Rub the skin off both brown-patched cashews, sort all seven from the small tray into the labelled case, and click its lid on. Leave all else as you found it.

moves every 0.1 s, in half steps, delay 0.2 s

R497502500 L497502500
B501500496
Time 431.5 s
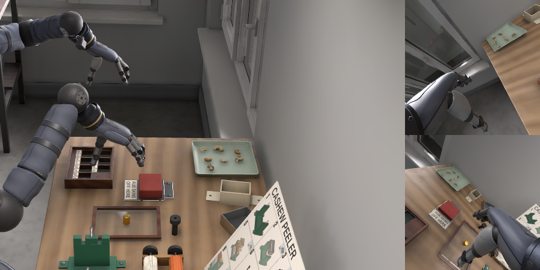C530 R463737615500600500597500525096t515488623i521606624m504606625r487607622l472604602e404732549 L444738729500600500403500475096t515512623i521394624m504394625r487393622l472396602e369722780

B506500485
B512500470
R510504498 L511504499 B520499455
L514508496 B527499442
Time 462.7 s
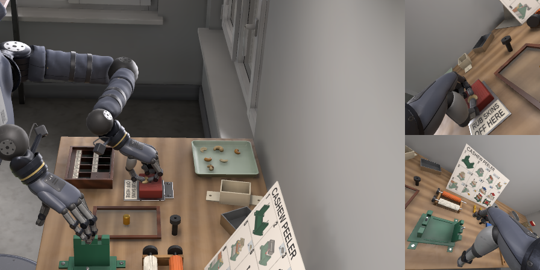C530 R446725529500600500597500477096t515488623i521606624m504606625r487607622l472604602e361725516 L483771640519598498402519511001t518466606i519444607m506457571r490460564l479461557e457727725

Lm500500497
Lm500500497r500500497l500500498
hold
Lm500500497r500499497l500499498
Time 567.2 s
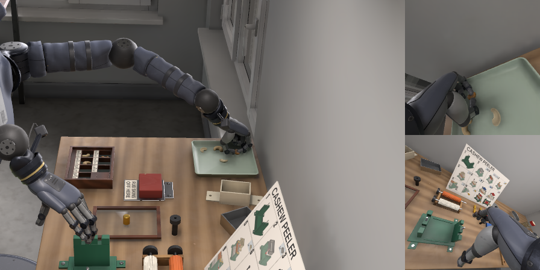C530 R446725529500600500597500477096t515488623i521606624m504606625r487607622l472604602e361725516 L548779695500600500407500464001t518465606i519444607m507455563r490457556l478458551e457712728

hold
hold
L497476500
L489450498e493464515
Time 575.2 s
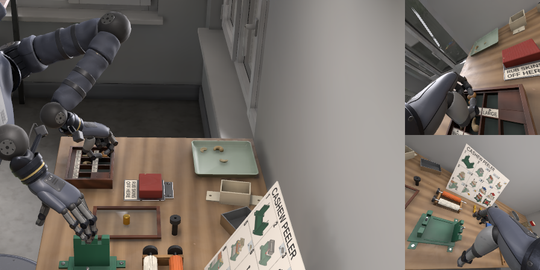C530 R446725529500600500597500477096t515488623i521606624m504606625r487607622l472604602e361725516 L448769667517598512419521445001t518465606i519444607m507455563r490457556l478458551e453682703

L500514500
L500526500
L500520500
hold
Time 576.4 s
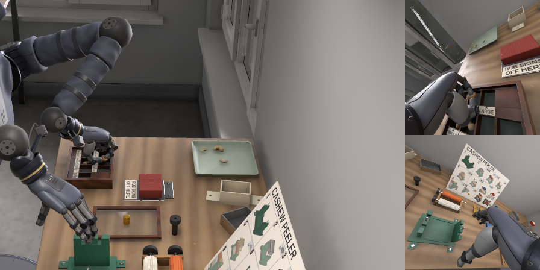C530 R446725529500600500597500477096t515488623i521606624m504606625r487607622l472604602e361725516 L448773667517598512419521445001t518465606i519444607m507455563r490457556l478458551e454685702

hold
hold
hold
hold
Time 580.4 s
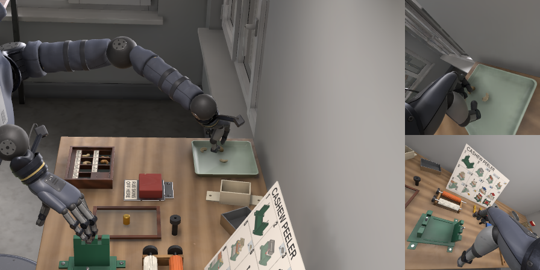C530 R446725529500600500597500477096t515488623i521606624m504606625r487607622l472604602e361725516 L535766683501600505459505409012t518472606i518434608m507457574r490460565l479461559e458702703

hold
hold
hold
hold
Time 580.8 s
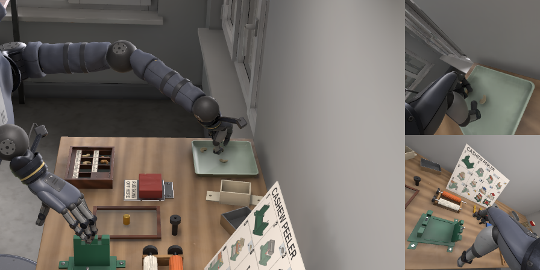C530 R446725529500600500597500477096t515488623i521606624m504606625r487607622l472604602e361725516 L536767683502600505459505409012t518472606i518434608m507457574r490460565l479461559e459703702

hold
hold
hold
hold
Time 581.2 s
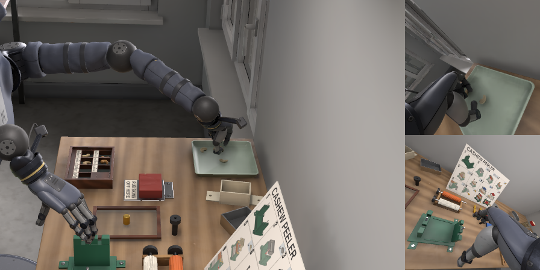C530 R446725529500600500597500477096t515488623i521606624m504606625r487607622l472604602e361725516 L536767683502600505459505409012t518472606i518434608m507457574r490460565l479461559e459703702

hold
hold
hold
hold
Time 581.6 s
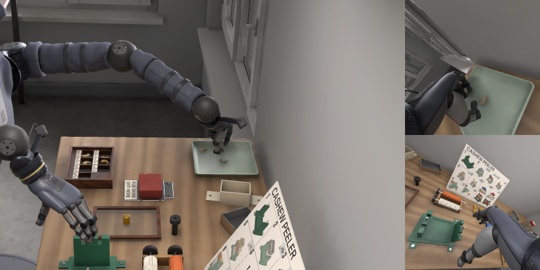C530 R446725529500600500597500477096t515488623i521606624m504606625r487607622l472604602e361725516 L536767683502600505459505409012t518472606i518434608m507457574r490460565l479461559e459703702

hold
hold
hold
hold
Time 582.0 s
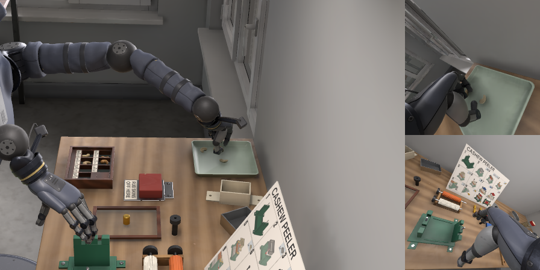C530 R446725529500600500597500477096t515488623i521606624m504606625r487607622l472604602e361725516 L536767683502600505459505409012t518472606i518434608m507457574r490460565l479461559e459703702

hold
hold
L507520498e502526494
L512540495e503544484
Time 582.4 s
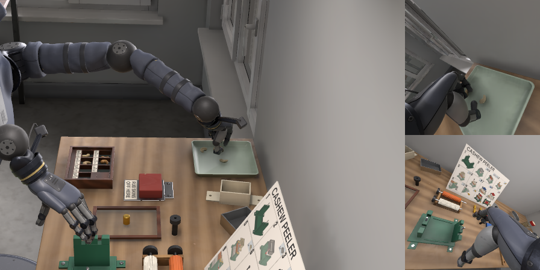C530 R446725529500600500597500477096t515488623i521606624m504606625r487607622l472604602e361725516 L536767683502600505459505409012t518472606i518434608m507457574r490460565l479461559e459703702

L511546496e502546486
L507536498e501532490
L500530500e502520491
L500524500
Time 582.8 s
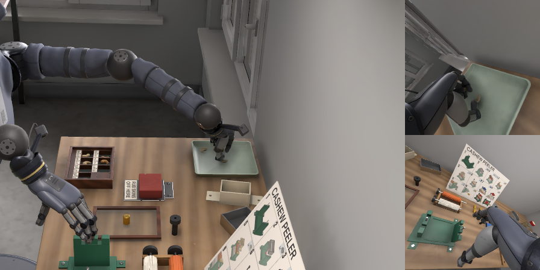C530 R446725529500600500597500477096t515488623i521606624m504606625r487607622l472604602e361725516 L538773682502600505459505409012t518472606i518434608m507457574r490460565l479461559e459710700

L500514500
hold
hold
hold
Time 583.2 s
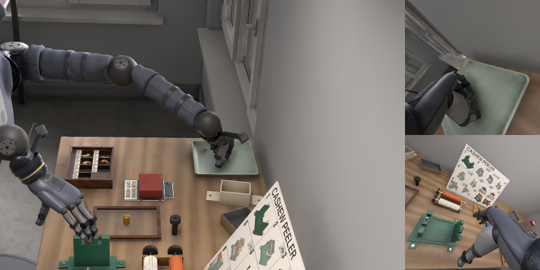C530 R446725529500600500597500477096t515488623i521606624m504606625r487607622l472604602e361725516 L538779682502600505459505409012t517472606i518434608m507457574r490460565l479461559e459714698

Lt500501500
hold
L500500503499500502500t500496500i500505500
hold
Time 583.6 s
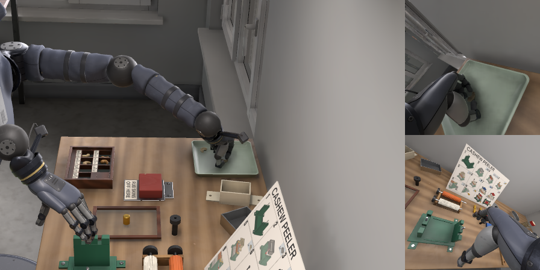C530 R446725529500600500597500477096t515488623i521606624m504606625r487607622l472604602e361725516 L538779682502600505459505409012t518472606i518434608m507457574r490460565l479461559e459714698

L500502500496500502500i500505500
L498502499495500503500t500498500i501505500
L500500500496500502500i501505500
L500502500496500502500t500498500i501505500
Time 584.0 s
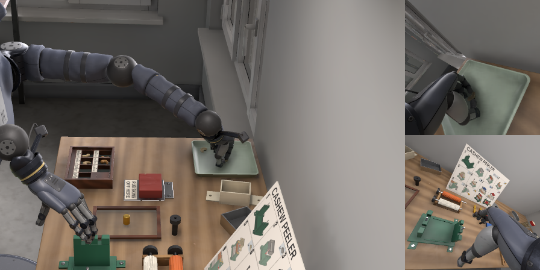C530 R446725529500600500597500477096t515488623i521606624m504606625r487607622l472604602e361725516 L538779682501600503459504409006t517468606i518438608m507457574r490460565l479461559e459714699

L500502500496500502500t500499500i499500500
Lt500499499i500501499m500500499r500500499l500499499
Lm500500497r500499498l500499498
Lt500498499i500503499r500500497
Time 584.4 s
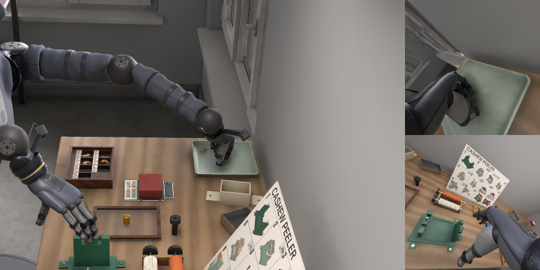C530 R446725529500600500597500477096t515488623i521606624m504606625r487607622l472604602e361725516 L538779682500600500459500409002t517467607i519443608m507457574r490460565l479461559e459714700

Lm500500497r500500497l500500498
Lm500500497r499499498l500500498
Lr499499498
hold
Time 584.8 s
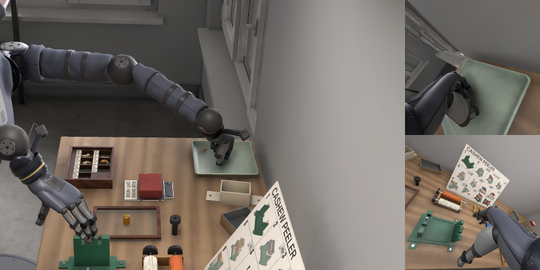C530 R446725529500600500597500477096t515488623i521606624m504606625r487607622l472604602e361725516 L538779682500600500459500409001t517466606i519443607m507457571r491460563l479460557e459714700

hold
hold
hold
hold
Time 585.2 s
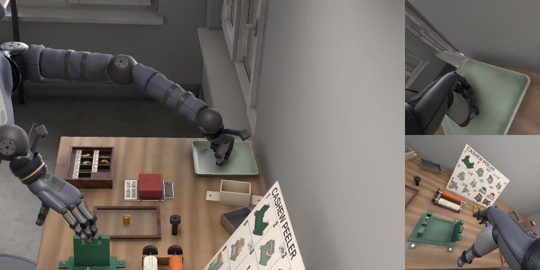C530 R446725529500600500597500477096t515488623i521606624m504606625r487607622l472604602e361725516 L538779682500600500459500409001t517466606i518443607m507457569r490459561l478460556e459714700

hold
hold
hold
hold
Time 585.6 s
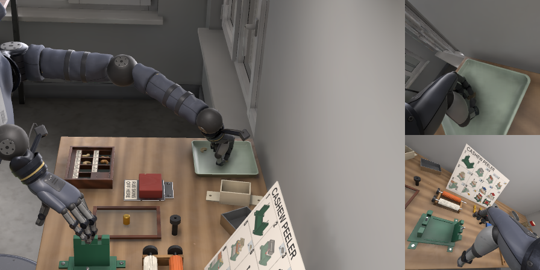C530 R446725529500600500597500477096t515488623i521606624m504606625r487607622l472604602e361725516 L538779682500600500459500409001t517466606i518443607m507457569r490459561l478460556e459714700

hold
hold
hold
hold
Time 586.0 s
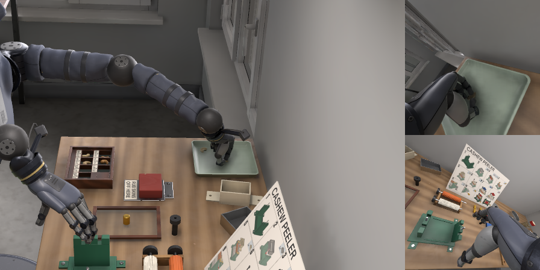C530 R446725529500600500597500477096t515488623i521606624m504606625r487607622l472604602e361725516 L538779682500600500459500409001t517466606i518443607m507457569r490459561l478460556e459714700

hold
hold
hold
hold
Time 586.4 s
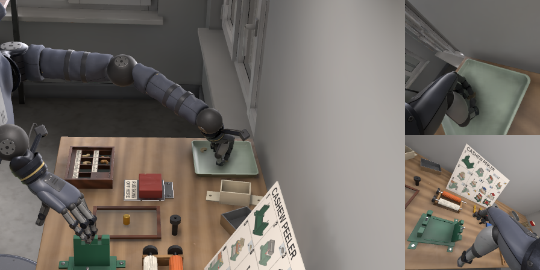C530 R446725529500600500597500477096t515488623i521606624m504606625r487607622l472604602e361725516 L538779682500600500459500409001t517466606i518443607m507457569r490459561l478460556e459714700

hold
hold
L496476499
L488450495500502500500
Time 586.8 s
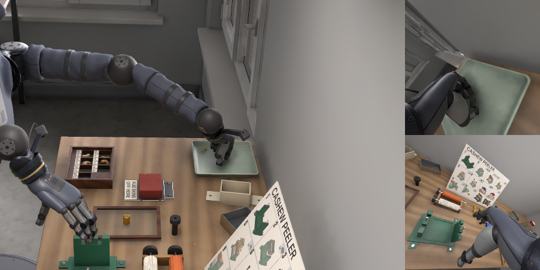C530 R446725529500600500597500477096t515488623i521606624m504606625r487607622l472604602e361725516 L538779682500600500459500409001t517466606i518443607m507457569r490459561l478460556e459714700

L465434491500506500500
L435436486500510500500
L411452481500514500500e487432573
L392476476500516500500e485442564
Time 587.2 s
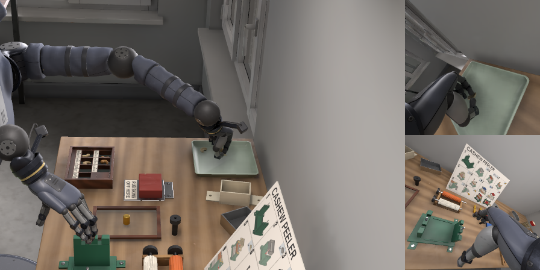C530 R446725529500600500597500477096t515488623i521606624m504606625r487607622l472604602e361725516 L535771681500600500457500410001t517466606i518443608m507457568r490459561l478460556e459707705

L382492472499518502500
L380498471499520502500
L379500472500520503500
L379500472500520503500e490478518
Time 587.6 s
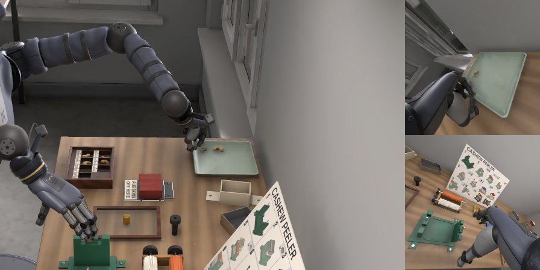C530 R446725529500600500597500477096t515488623i521606624m504606625r487607622l472604602e361725516 L513764676501600500447500415001t517466606i518443608m507457568r490459561l478460556e456695719

L379500469500520503500e492478506
L379500469502518501500e495482496
L379502469500518500500e498486487
L380502471499520502500e500488476
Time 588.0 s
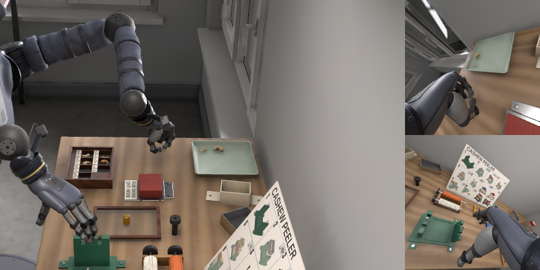C530 R446725529500600500597500477096t515488623i521606624m504606625r487607622l472604602e361725516 L484764669500600500433500425001t517466606i518443608m507457568r490459561l478460556e454689724

L380502471500520503500e502488464
L379500469500520503500i501503499e503488450
L381508469500518503500e498474429
L389518470500514503500e493474413
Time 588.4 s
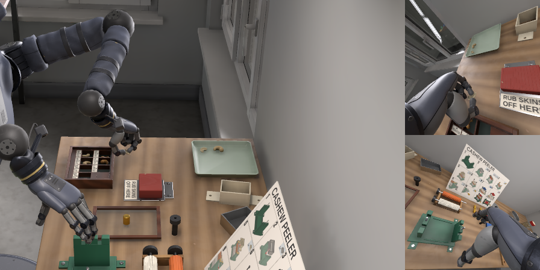C530 R446725529500600500597500477096t515488623i521606624m504606625r487607622l472604602e361725516 L459764662501600500423501436001t517466606i518443608m507457568r490459561l478460556e454687717

L412526477502510501500e495492417
L441526486
L471520494
L489510498
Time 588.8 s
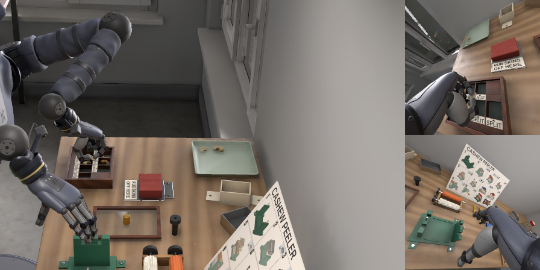C530 R446725529500600500597500477096t515488623i521606624m504606625r487607622l472604602e361725516 L439767657501600500418501443000t517465606i519444608m507457568r490459561l478460556e453683703

L497502500499500502500
hold
hold
hold
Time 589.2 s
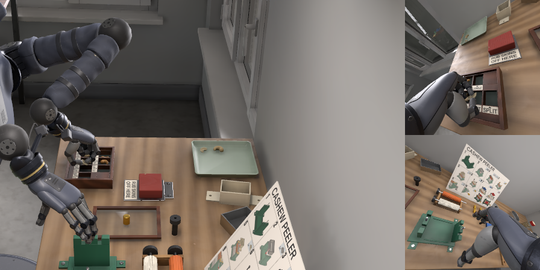C530 R446725529500600500597500477096t515488623i521606624m504606625r487607622l472604602e361725516 L435769656500600500418500443000t517465606i519444608m507457568r490459561l478460556e453685699

hold
hold
hold
hold
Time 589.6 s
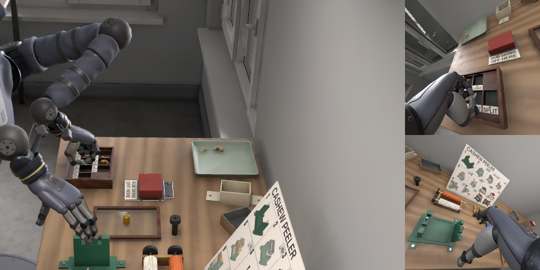C530 R446725529500600500597500477096t515488623i521606624m504606625r487607622l472604602e361725516 L435769656500600500417500444000t517465606i519444608m507457568r490459561l478460556e453685699

hold
hold
hold
hold
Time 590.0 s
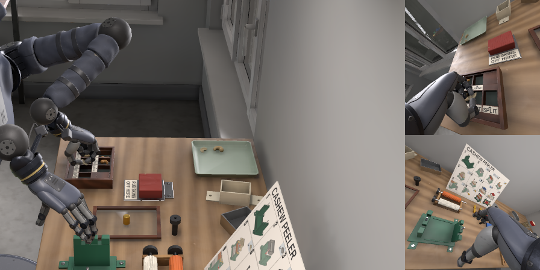C530 R446725529500600500597500477096t515488623i521606624m504606625r487607622l472604602e361725516 L435769656500600500417500444000t517465606i519444608m507457568r490459561l478460556e453685699

hold
hold
hold
hold
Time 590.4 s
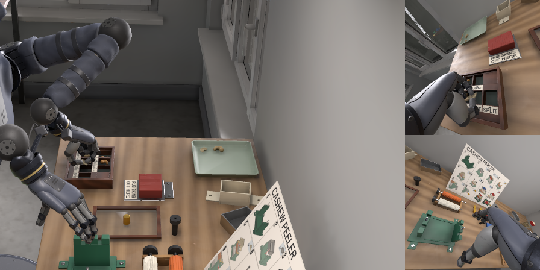C530 R446725529500600500597500477096t515488623i521606624m504606625r487607622l472604602e361725516 L435769656500600500417500444000t517465606i519444608m507457568r490459561l478460556e453685699

hold
hold
hold
hold
